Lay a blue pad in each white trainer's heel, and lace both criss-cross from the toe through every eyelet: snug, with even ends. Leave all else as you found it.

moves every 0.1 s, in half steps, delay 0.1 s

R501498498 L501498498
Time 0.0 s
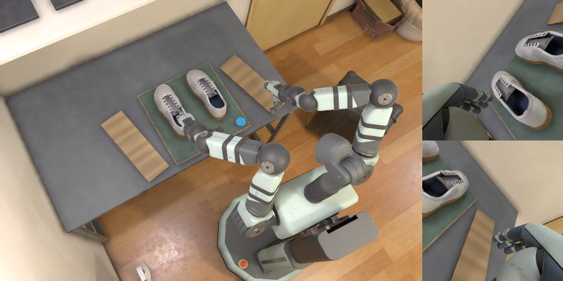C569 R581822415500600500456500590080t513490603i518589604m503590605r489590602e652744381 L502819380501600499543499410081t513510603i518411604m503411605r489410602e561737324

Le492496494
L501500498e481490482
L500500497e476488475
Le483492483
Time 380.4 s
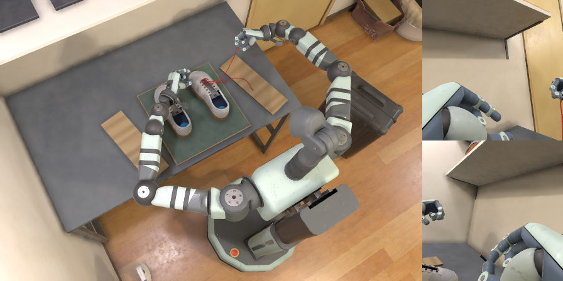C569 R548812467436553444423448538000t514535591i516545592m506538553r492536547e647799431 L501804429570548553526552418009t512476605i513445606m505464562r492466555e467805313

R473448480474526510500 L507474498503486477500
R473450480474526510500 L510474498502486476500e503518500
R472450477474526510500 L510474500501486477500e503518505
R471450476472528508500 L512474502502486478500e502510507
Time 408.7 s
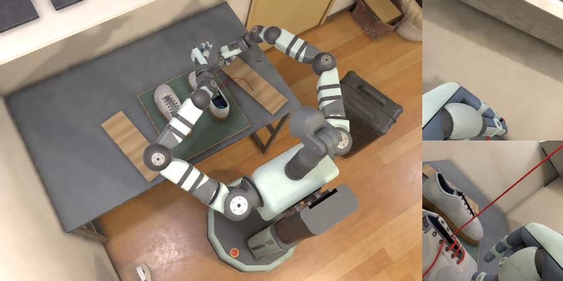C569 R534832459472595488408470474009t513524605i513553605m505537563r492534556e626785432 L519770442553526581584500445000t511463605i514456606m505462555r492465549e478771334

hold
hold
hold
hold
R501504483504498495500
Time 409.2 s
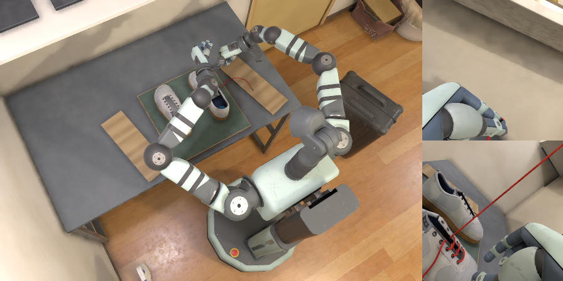C569 R534832459472595488408470474009t513524605i513553605m505537563r492534556e626785432 L519769442553526581584500445000t511463605i514456606m505462555r492465549e478770334

R497510466506498489500
R492520441510498482500
R489528426512498476500 L500498497
R490532430511498478500
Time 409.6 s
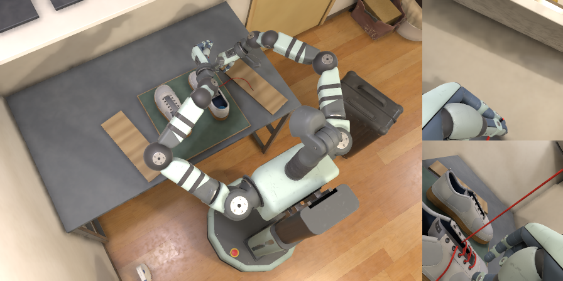C569 R533835451481598492406479472009t513524605i513553605m505537563r492534556e627783432 L520769442553526581584500445000t511463605i514456606m505462555r492465549e478770334

R493534445510500482500
R499532470506500489500
R499530489
R499524502
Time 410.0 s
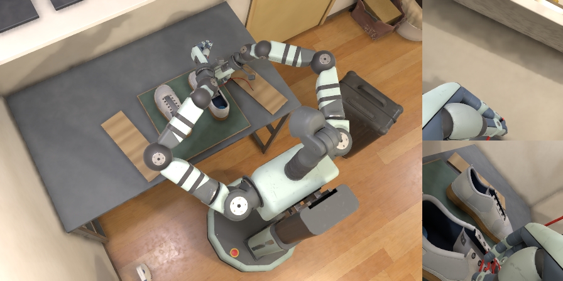C569 R532842442492600498405492470009t513524605i513553605m505537563r492534556e624781431 L519769442553526581584500445000t511463605i514456606m505462555r492465549e478770334

R498518506
R495512509
R492508509
R491504514
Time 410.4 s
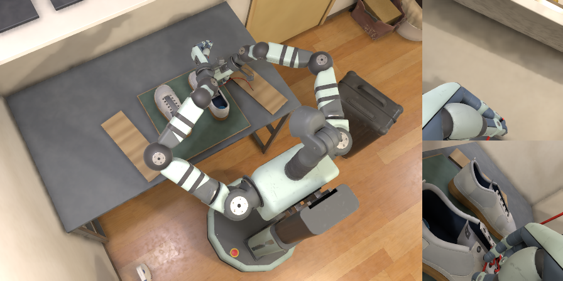C569 R532846443492600498405491470009t513524605i513553605m505537563r492534556e622783431 L519769442553526581584500445000t511463605i514456606m505462555r492465549e478770335

R493502512
R499494504e490508500
R504480498
R508462506498500506500
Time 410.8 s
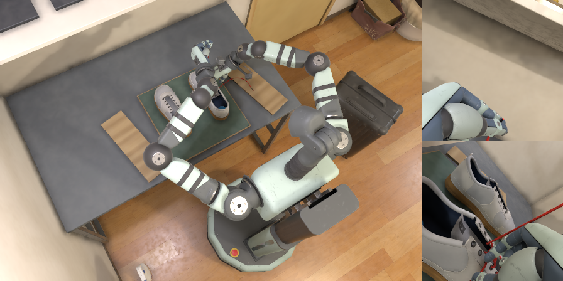C569 R530846446492600498405491470009t513524605i513553605m505537563r492534556e620784431 L519769442553526581584500445000t511463605i514456606m505462555r492465549e478770335

R512446523494500511500
R520446548489502520500
R523454563486502527500
R523468558488502524500
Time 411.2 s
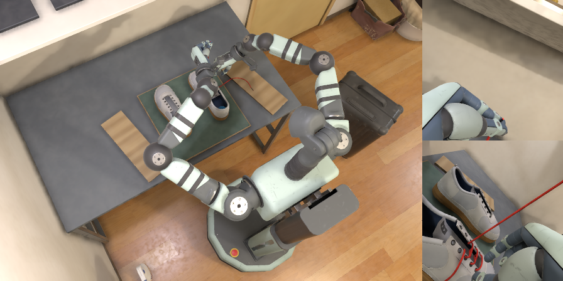C569 R533836452482598492406480472009t513524605i513553605m505537563r492534556e623782431 L519769441553526581584500445000t511463605i514456606m505462555r492465549e478770335

R513478537493500515500
R506488515496500507500
hold
hold
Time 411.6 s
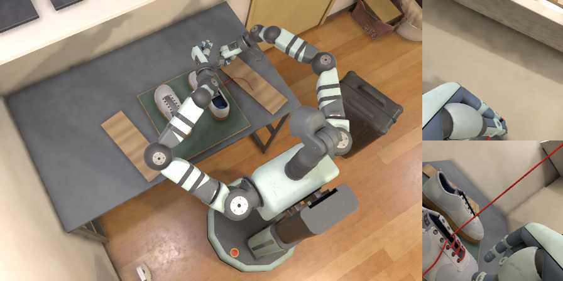C569 R535832459472595487409470473009t513524605i513553605m505537563r492534556e626784432 L519769442553526581584500445000t511463605i514456606m505462555r492465549e478770335

hold
R504496498497502503500 L501496498
R508490496491506505500 L501494498
R512482495484512507500
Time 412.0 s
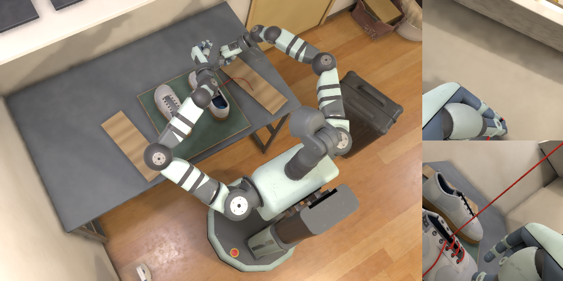C569 R535832459471595486409468475009t513524605i513553605m505537563r492534556e626785432 L519769442553526581584500445000t511463605i514456606m505462555r492465549e478770335

R516476493477516512500
R519474492473518514500 L501500496
R520472491472520515500 L501504496
R520472491472520515500 L501508496
